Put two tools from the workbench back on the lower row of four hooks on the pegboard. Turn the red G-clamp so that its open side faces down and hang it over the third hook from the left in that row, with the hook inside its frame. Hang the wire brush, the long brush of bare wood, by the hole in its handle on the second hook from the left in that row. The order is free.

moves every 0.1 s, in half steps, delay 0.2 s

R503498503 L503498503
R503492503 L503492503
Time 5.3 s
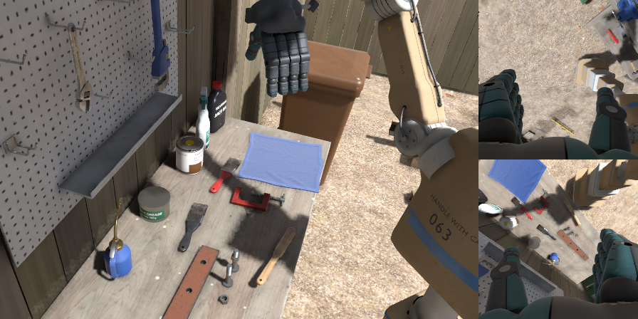C537 R527619502499600500546500411156t500404681i543593684m514593684r486593684l457593684e602579529 L646615250500600499455501589156t500597680i543407683m514407683r486407683l457407683e686581316

R503480503e496478491 L501478504e491482499
R503464503e498460494 L501462504e494464500
R503450503e498448490 L504448505e489454500
R503444503e498446484 L506444504e482458498
R503448503e497450486 L503448503e485458499
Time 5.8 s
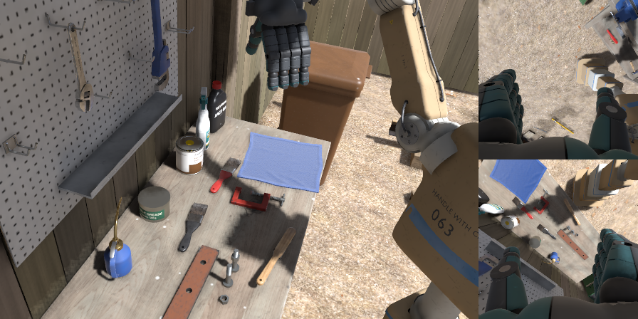C537 R527614502499600500546500411156t500404681i543593684m514593684r486593684l457593684e602575529 L646609250500600499455501589156t500597680i543407683m514407683r486407683l457407683e685577316

R503456503e496452491 L501454504e489458500
R503464503e497458497 L501464504e497460499
R501478504e496470501 L501478504e504468499
hold
hold
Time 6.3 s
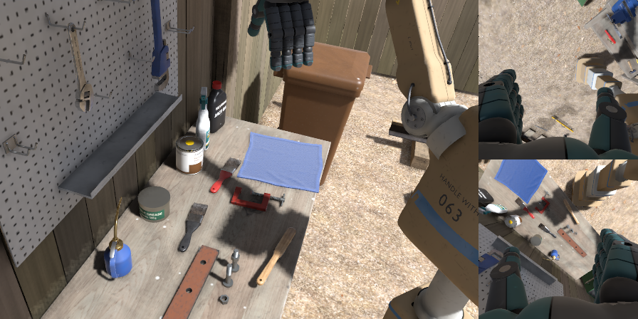C537 R527602502499600500546500411156t500404681i543593684m514593684r486593684l457593684e602563528 L646598250500600499455501589156t500597680i543407683m514407683r486407683l457407683e685565316

hold
L503496503
hold
R503498501
R499506498498498501500
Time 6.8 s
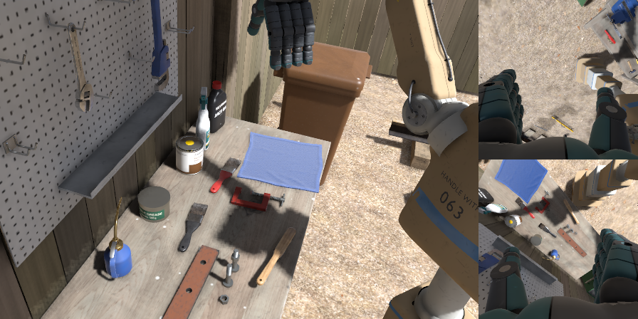C537 R527602502499600500546500411156t500404681i543593684m514593684r486593684l457593684e602561529 L646598250500600499455500589156t500597680i543407683m514407683r486407683l457407683e686563316

R493516492494492502500
R485530484490488502500
R480542475484484502500
R475552467480482503500
R471562458477478507500
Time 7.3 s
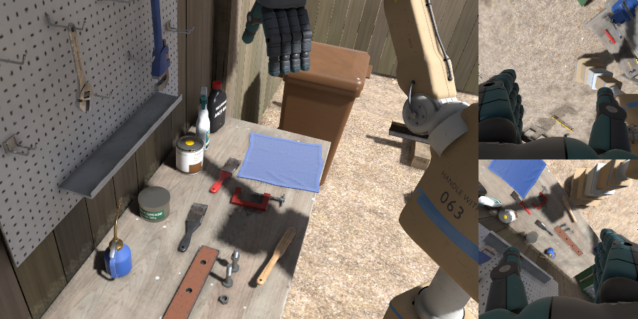C537 R525607498499600495551496414156t500404681i543593684m514593684r486593684l457593684e600562530 L647598250500600499455500589156t500597680i543407683m514407683r486407683l457407683e686563316

R469570447473476508500
R472576438469474509500
R475578428463476510500
R480580420457478512500
R485580416453482511500
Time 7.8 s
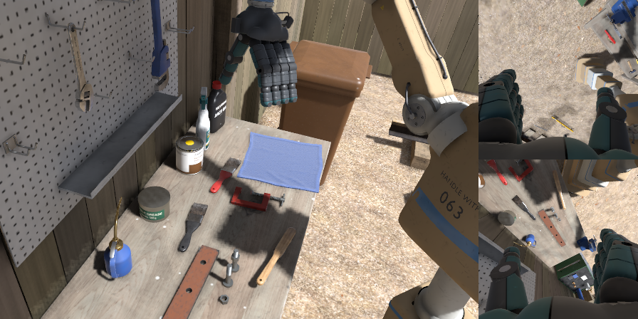C537 R516625483497596471569481430156t500404681i543593684m514593684r486593684l457593684e594570535 L646598250500600499455501589156t500597680i543407683m514407683r486407683l457407683e686563316

R493580413449492507500
R497580413442504499500
R502578420436520490500
R501572435437534481500e482610549
R501568452438542472500e495600543
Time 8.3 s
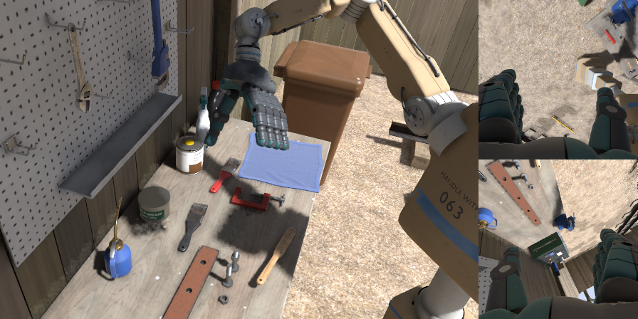C537 R512647459497573432574456449156t500404681i543593684m514593684r486593684l457593684e586586544 L646598250500600499455500589156t500597680i543407683m514407683r486407683l457407683e686563316

R497568475444550466500e507602540
R497570493449554462500e519614544
R497572510457558459500e529608538
R500580523464558456500e541604536
R507588536470558454500
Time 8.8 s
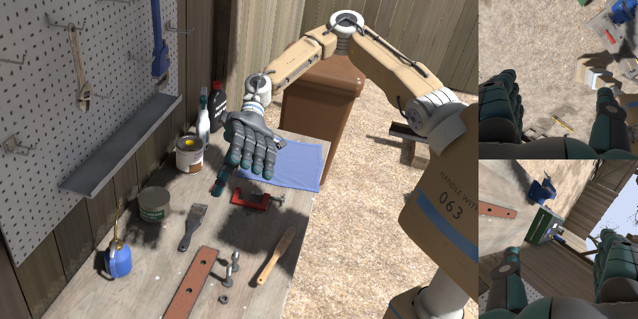C537 R509667449476534409534415459156t500404681i543593684m514593684r486593684l457593684e586614557 L646597250500600499455500589156t500597680i543407683m514407683r486407683l457407683e686563316

R514594544476556454500
R527596548482550451500
R537596548486546452500
R547592544491542454500
R554584540494536455500
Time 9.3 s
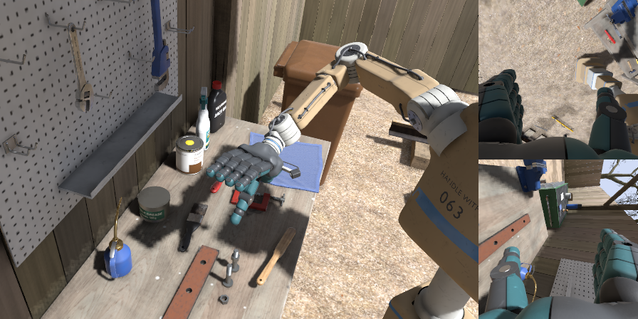C537 R510693458445530422477405480156t500404681i543593684m514593684r486593684l457593684e600641564 L646597250500600499455500589156t500597680i543407683m514407683r486407683l457407683e686563316

R558576534495530459500
R558564529495524464500
R553552522497520469500
R545540517499514475500
R537528512499510479500
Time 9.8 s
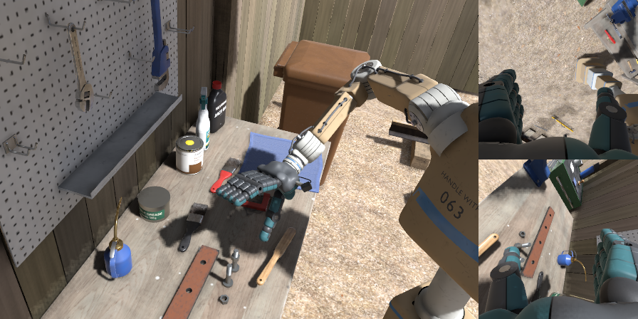C537 R524716467438547437440420500156t500404681i543593684m514593684r486593684l457593684e617655566 L646598250500600499455500589156t500597680i543407683m514407683r486407683l457407683e685563316

R525518510499506485500
R513506506
hold
hold
hold
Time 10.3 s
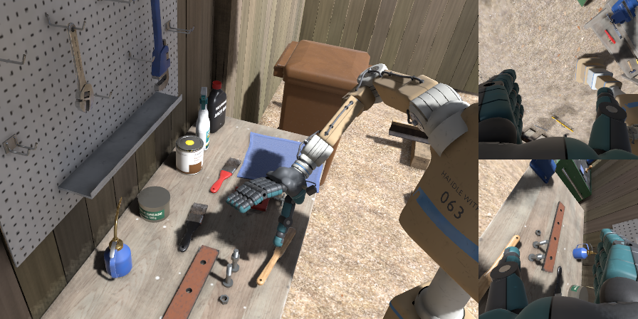C537 R531722469440554441430428505156t500404681i543593684m514593684r486593684l457593684e623658566 L646598250500600499455500589156t500597680i543407683m514407683r486407683l457407683e685563316

hold
R506502498503506492500t500505500i500495500m500495500r500495500l500495500
R508510493507514485500t500510500i500490500m500490500r500490500l500490500
R509516490507520480500t500511500i500488500m500488500r500488500l500488500
R511520489510524477500t500510499i500489500m500489500r500489500l500489500
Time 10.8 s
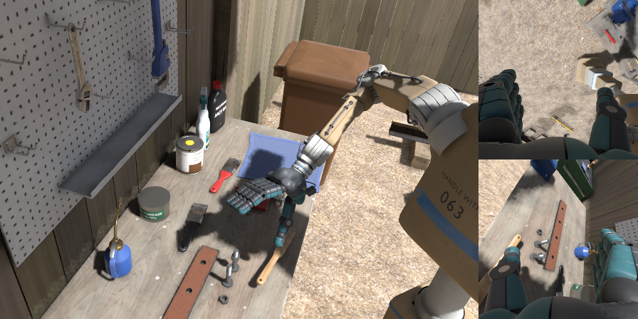C537 R531723469441558444428431506156t500406681i543590684m514590684r486590684l457590684e623658566 L646598250500600499455501589156t500597680i543407683m514407683r486407683l457407683e685563316

R513522489514528469500t500509499i500489500m500489500r500489500l500489500
R516520485514532465500t500510499i500489499m500489499r500489499l500489499
R518518487516532462500t500510499i500490499m500490499r500490499l500490499
R519518488517532461500t500511500i500489500m500489500r500489500l500489500
R523526493519532459500t500511500i500488500m500488500r500488500l500488500
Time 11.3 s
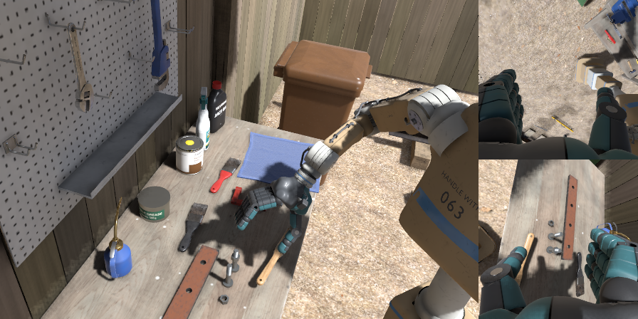C537 R534730465447577466415451520125t500421681i543572684m514572684r486572684l457572684e623682554 L646598250500600499455501589156t500597680i543407683m514407683r486407683l457407683e685563316

R525538497519530459500t500511500i500488500m500488500r500488500l500488500
R522556502518528463500t500511500i500488500m500488500r500488500l500488500
R519570506517526466500t500511500i500488500m500488500r500488500l500488500
R517572506515522473500t500511500i500488500m500488500r500488500l500488500
R513562506513516482500t500511500i500488500m500488500r500488500l500488500
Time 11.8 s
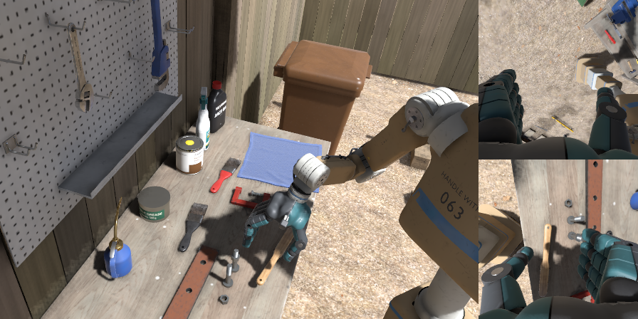C537 R540741464472595491411477539094t500436681i543555684m514555684r486555684l457555684e617708524 L646598250500600499455500589156t500597680i543407683m514407683r486407683l457407683e686563316

R508546505509510490500t500511500i500488500m500488500r500488500l500488500
R507532506506506493500t500512500i500488500m500488500r500488500l500488500
R504516505t500512500i500495500m500495500r500495500l500495500
R501504504502502499500t500512500i500495500m500495500r500495500l500495500
Rt500503500i500499500m500499500r500499500l500499500
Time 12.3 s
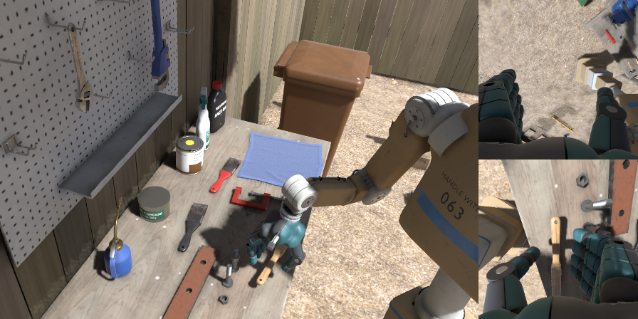C537 R543755465485599502413486548062t500450681i543537684m514537684r486537684l457537684e619715508 L647598250500600499455500589156t500597680i543407683m514407683r486407683l457407683e686563316

Rt500505499i500495499m500495499r500495499l500495499
Rt500503500i500499500m500499500r500499500l500499500
Rt500505500
Rt500505500
Rt500506499i500497500m500497500r500497500l500497500
R502498506t500513497i500494499m500494499r500494499l500494499
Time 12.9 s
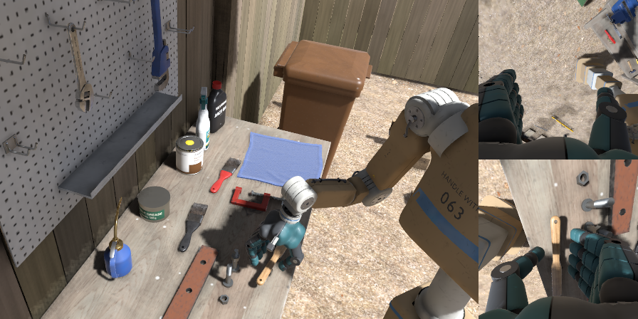C537 R543755464485599502414485548050t500458680i543534683m514534683r486534683l457534683e619715507 L646598250500600499455500589156t500597680i543407683m514407683r486407683l457407683e686563316

Rt500502500i500501500m500501500r500501500l500501500
Ri500502500m500502500r500502500l500502500
R500496504t500496501
hold
hold
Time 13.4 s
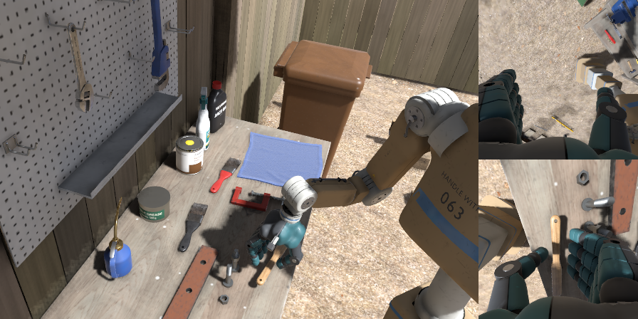C537 R543755465485599502414485548041t500465680i543533683m514533683r486533683l457533683e619715507 L646598250500600499455500589156t500597680i543407683m514407683r486407683l457407683e686563316

R498514501500498496500t500501500
R494530500503498490500t500506499i500498500m500498500r500498500l500498500
R494538500502498489500t500502500
R496536500501498491500t500504499
R498528501t500511497i500495499m500495499r500495499l500495499
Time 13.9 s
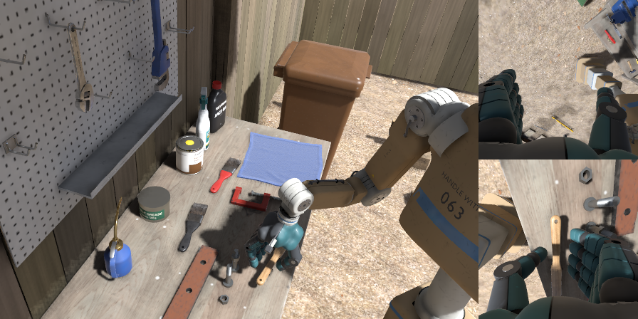C537 R543758465488599503413488547043t500464680i543533683m514533683r486533683l457533683e618715506 L647598250500600499455500589156t500597680i543407683m514407683r486407683l457407683e686563316

R501518502499500498500t500501500i500499500m500499500r500499500l500499500
R503508503t500507499i500497500m500497500r500497500l500497500
R501502504t500496502i500501501m500501501r500501501l500501501
hold
hold
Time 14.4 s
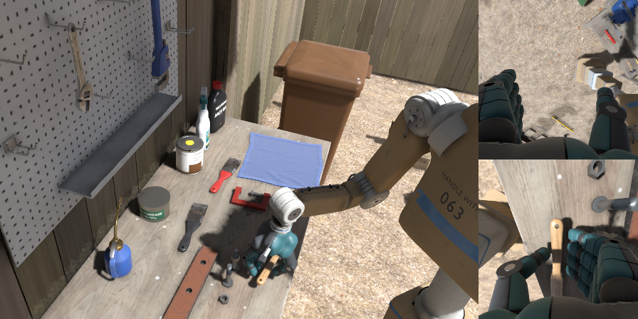C537 R542765464493600504412492547034t500470679i543530683m514530683r486530683l457530683e617716504 L647598250500600499455500589156t500597680i543407683m514407683r486407683l457407683e686563316

hold
R501500502t500505500i500494500m500494500r500494500l500494500
R501502502501498502500t500505500
Rt500505500i500494500m500494500r500494500l500494500
R501500504500500500500t500505500i500494500m500494500r500494500l500494500
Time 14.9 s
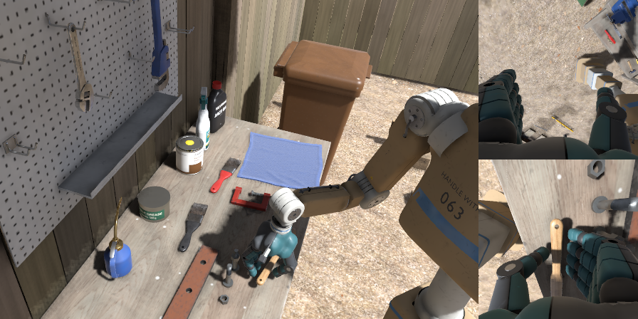C537 R542766464493600504412492546033t500469680i543528684m514528684r486528684l457528684e617716504 L646598250500600499455500589156t500597680i543407683m514407683r486407683l457407683e686563316

Rt500505500i500494500m500494500r500494500l500494500
Rt500505500i500494500m500494500r500494500l500494500
Rt500505500i500494500m500494500r500494500l500494500
Rt500499500i500500499m500494500r500494500l500494500
Rt500499500i500501500m500499500r500499500l500498500
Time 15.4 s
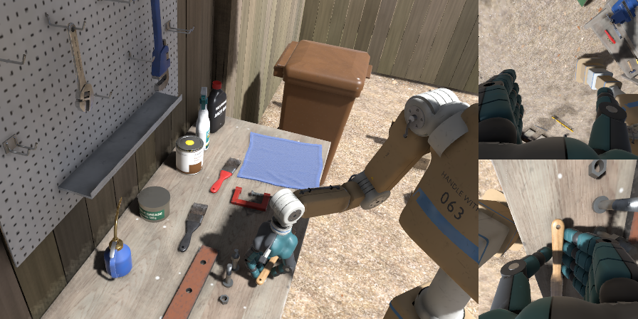C537 R542766465493600504412492546019t500475680i543519684m514519684r486519684l457519684e617716504 L646598250500600499455500589156t500597680i543407683m514407683r486407683l457407683e686563316

Rt500509496i500497498m500497498r500497498l500497498
Rt500518493i500494497m500494497r500494497l500494497
Rt500524490i500491496m500491496r500491496l500491496
Ri500491497m500491497r500491497l500491497
Rt500521492
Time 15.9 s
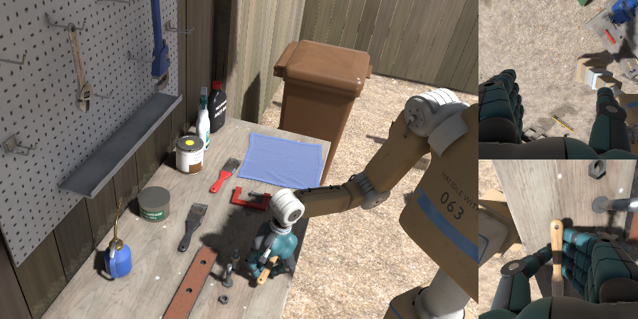C537 R542766465493600504412492546015t500476680i543517683m514517683r486517683l457517683e617716504 L646598250500600499455500589156t500597680i543407683m514407683r486407683l457407683e686563316

R501492502
R501472502
R497448503
R485428506500506504500
R467414508500512511500
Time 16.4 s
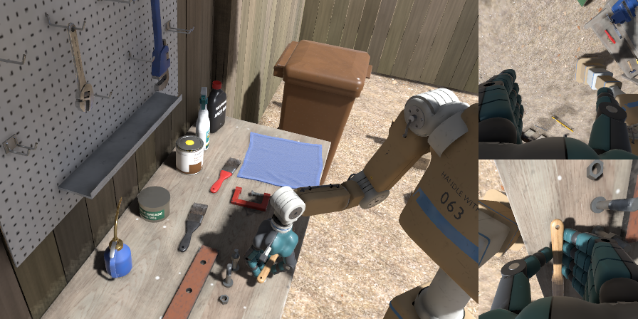C537 R542763464492600504412492546015t500477679i543517683m514517683r486517683l457517683e617716504 L646598250500600499455500589156t500597680i543407683m514407683r486407683l457407683e686563316

R444406511498518518500
R427404511498524522500
R416404510497528525500
R414404509495530526500
R414406509494528524500
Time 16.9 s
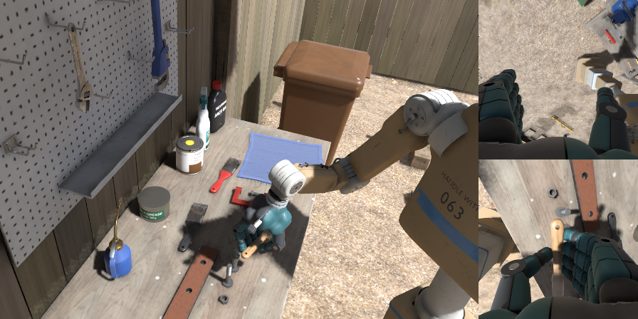C537 R528739466478598504422480560015t500477679i543517683m514517683r486517683l457517683e602710512 L646598250500600499455500589156t500597680i543407683m514407683r486407683l457407683e686563316

R412408510494528524500
R412408510491528523500
R412406512491526523500
R413406514493526520500
R413406514492528518500
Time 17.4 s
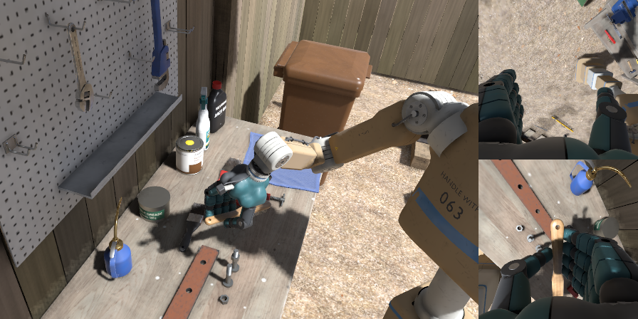C537 R504714468459591506447471579015t500477679i543517683m514517683r486517683l457517683e581696518 L646598250500600499455500589156t500597680i543407683m514407683r486407683l457407683e686563316

R416404515492530518500
R418400516492530518500
R423398516490532519500
R428396519491534521500
R432392519489536521500
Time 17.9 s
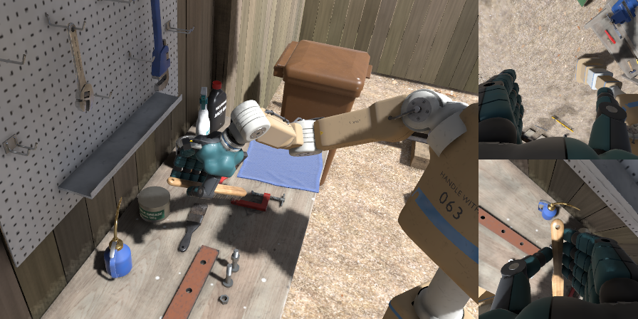C537 R480689472448584512475471593015t500477679i543517683m514517683r486517683l457517683e563681516 L646598250500600499455501589156t500597680i543407683m514407683r486407683l457407683e686563316

R437388520487538522500
R443386519485540523500
R446386521484542521500
R451390523484540519500
R454396524484534515500
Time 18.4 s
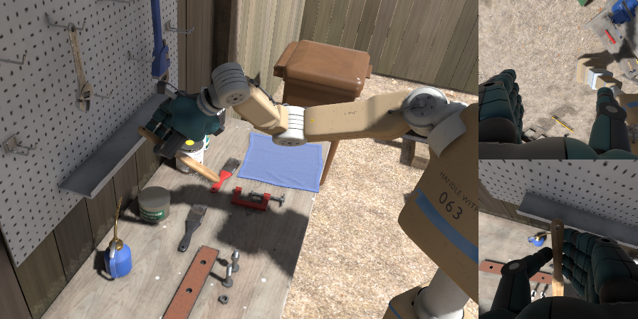C537 R462660477439576522514483598015t500477679i543517683m514517683r486517683l457517683e549665507 L646598250500600499455501589156t500597680i543407683m514407683r486407683l457407683e687563316

R454420524487524501500
R453446522491512486500
R461468517494504483500
R476482509495502487500
R491492505
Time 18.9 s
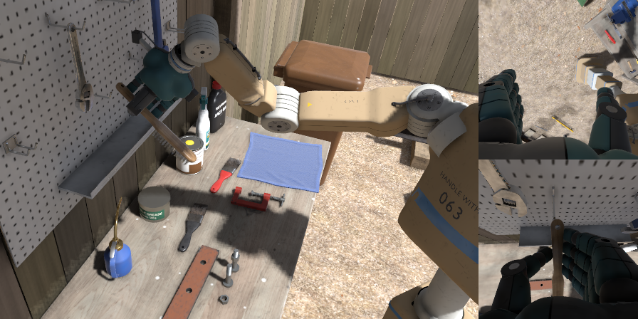C537 R449639482445579526537495593015t500477679i543517683m514517683r486517683l457517683e539645495 L646598250500600499455501589156t500597680i543407683m514407683r486407683l457407683e687563316

R501498502501498497500
hold
hold
hold
hold
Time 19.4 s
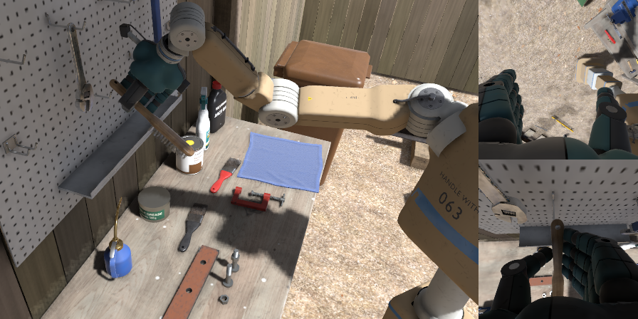C537 R446637483449582525537494593015t500477679i543517683m514517683r486517683l457517683e538638491 L646597250500600499455500589156t500597680i543407683m514407683r486407683l457407683e687563316

hold
hold
Rt500520493i500490496m500490496r500490496l500490496
R505496502
hold
hold
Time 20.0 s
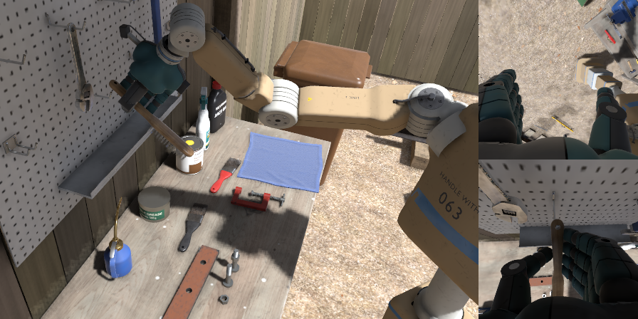C537 R446638483449582525537494593015t500477679i543517683m514517683r486517683l457517683e538638491 L646597250500600499455501589156t500597680i543407683m514407683r486407683l457407683e687563316

R503498503
hold
R503504501498498501500
R500508500
R498510501
R499506503
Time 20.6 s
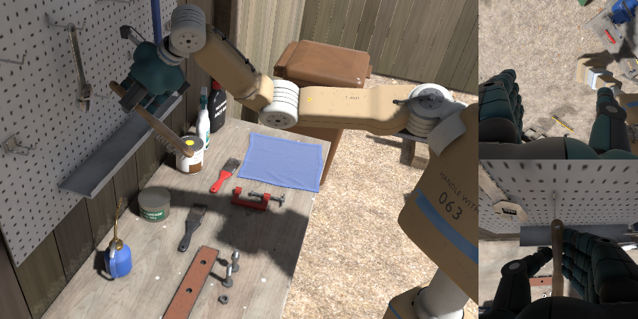C537 R446639483448582525536495593015t500477680i543517683m514517683r486517683l457517683e538639492 L646598250500600499455500589156t500597680i543407683m514407683r486407683l457407683e687563316

hold
R503498503
hold
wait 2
R501502504498500501500
R497508503
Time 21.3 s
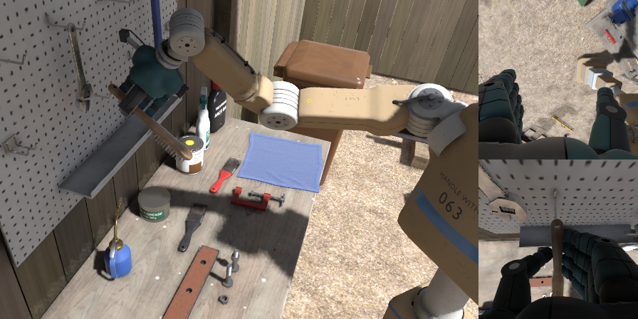C537 R445640483448582524536495593015t500477680i543517683m514517683r486517683l457517683e538640492 L646597250500600499455500589156t500597680i543407683m514407683r486407683l457407683e687563316

R494512507
R494514507
R496516506
R495514504500500504500
R495514504504500509500
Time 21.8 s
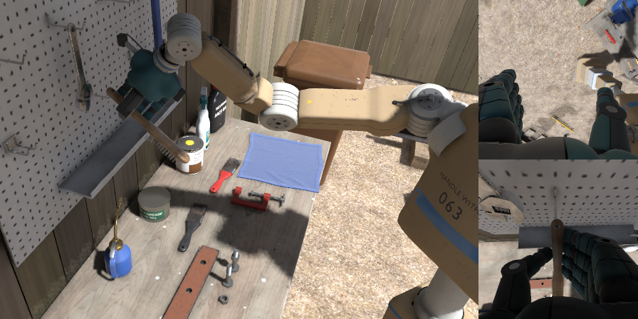C537 R443644483448582524536496593015t500477680i543517683m514517683r486517683l457517683e538641492 L646597250500600499455500589156t500597680i543407683m514407683r486407683l457407683e687563316

R495516504506500515500
R495514504507502519500
R496512506508502521500
R496512506509502522500
R496512506509502522500
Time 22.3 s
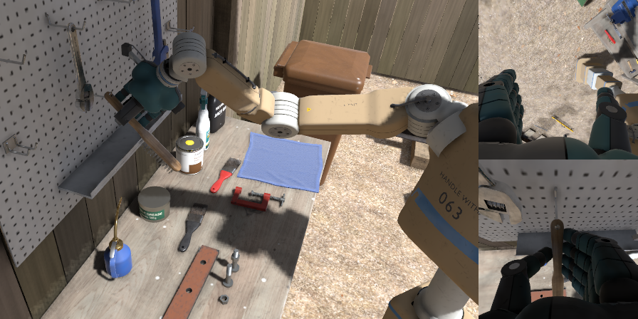C537 R441648484439574528537496593015t500477680i543517683m514517683r486517683l457517683e540649495 L646597250500600499455500589156t500597680i543407683m514407683r486407683l457407683e687563316

R495510504509502522500
R493512505509500522500
R493512505507500523500
R494510507507500523500
R492510507507500523500
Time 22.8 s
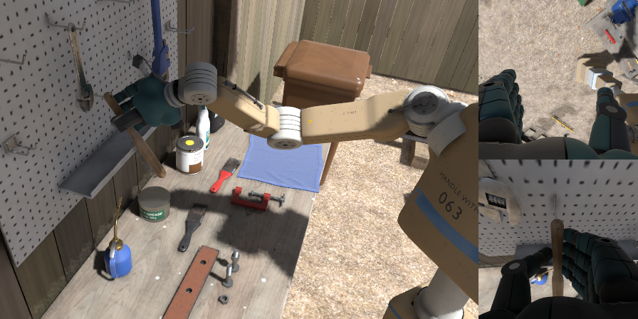C537 R438651485425556534539496592015t500477680i543517683m514517683r486517683l457517683e545661498 L646597250500600499455500589156t500597680i543407683m514407683r486407683l457407683e687563316

R492510507507500523500
R494508507505500519500
R496506506505500513500
R497504503503500507500
hold
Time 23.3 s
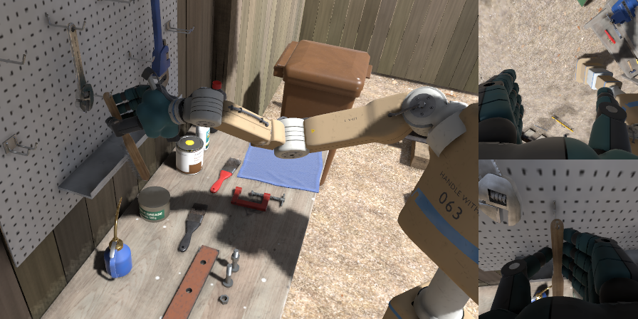C537 R435653486415538537540499592015t500476680i543517683m514517683r486517683l457517683e550671501 L646597250500600499455500589156t500597680i543407683m514407683r486407683l457407683e687563316

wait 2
R503498501
hold
R503498503500500500500
hold
Rt500512496i500494498m500494498r500494498l500494498
Rt500502500i500499500m500499500r500499500l500499500
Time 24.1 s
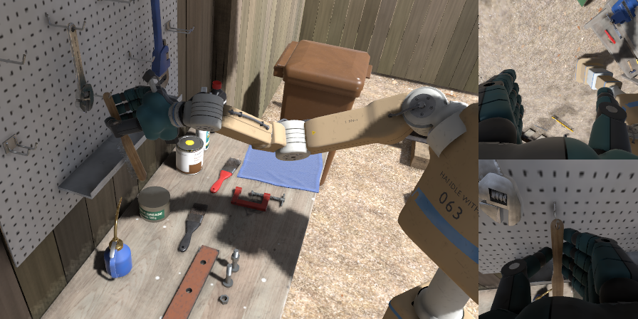C537 R435654486414535538540499592015t500477680i543517683m514517683r486517683l457517683e551673501 L646598250500600499455500589156t500597680i543407683m514407683r486407683l457407683e687563316

Rt500499500i500501500m500501500r500501500l500501500
Rt500499500i500502500m500502500r500502500l500502500
Rt500498500i500502500m500502500r500502500l500502500
Rt500498500i500503500m500503500r500503500l500503500
Rt500494500i500507500m500507500r500507500l500507500
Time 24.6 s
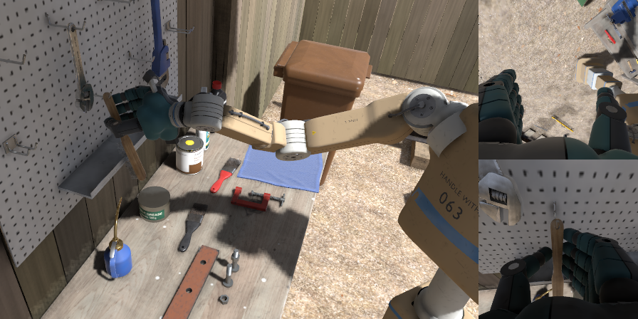C537 R435654486414535538540499592019t500474680i543519684m514519684r486519684l457519684e551673501 L646598250500600499455500589156t500597680i543407683m514407683r486407683l457407683e687563316

Rt500494500i500507500m500507500r500507500l500507500
Rt500496500
Rt500499500
hold
R501496502
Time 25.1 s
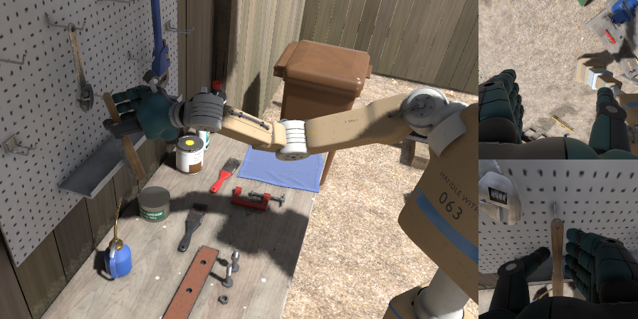C537 R435654486414535538540498592032t500469680i543527684m514527684r486527684l457527684e551673501 L646597250500600499455500589156t500597680i543407683m514407683r486407683l457407683e687563316

hold
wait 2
R524490495t500496500i500504500m500504500r500504500l500504500
R546482487t500491500i500510500m500510500r500510500l500510500
R564474478t500485500i500515500m500515500r500515500l500515500
R574470474t500482500i500517500m500517500r500517500l500517500
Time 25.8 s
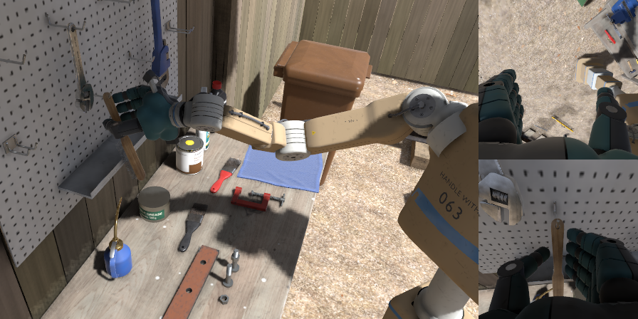C537 R436653485414535538540499592033t500469680i543528684m514528684r486528684l457528684e552673501 L646598250500600499455500589156t500597680i543407683m514407683r486407683l457407683e687563316

R586478472500498496500t500480500i500518500m500518500r500518500l500518500
R593494475505494490500t500479500i500519500m500519500r500519500l500519500
R597526485511484479500t500479500i500519500m500519500r500519500l500519500
R597558495516476468500t500479499i500519499m500519499r500519499l500519499
R589578509520470462500t500479499i500519499m500519499r500519499l500519499
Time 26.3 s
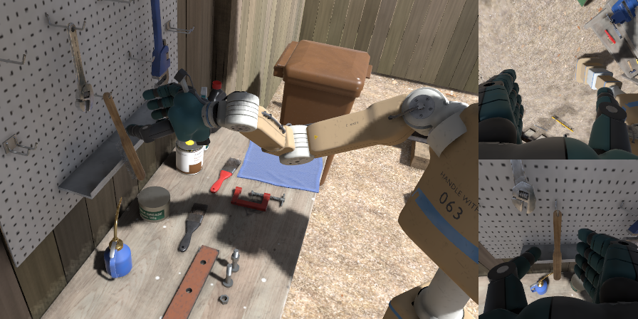C537 R456649478414537536537496593078t500448681i543552684m514552684r486552684l457552684e555678502 L646598250500600499455500589156t500597680i543407683m514407683r486407683l457407683e687563316

R578586515526466460500t500481500i500519500m500519500r500519500l500519500
R568590521527466460500t500479500i500518500m500518500r500518500l500518500
R561592526526466460500t500480500i500515500m500515500r500515500l500515500
R554594531524464461500i500510500m500510500r500510500l500510500
R551596538523464459500
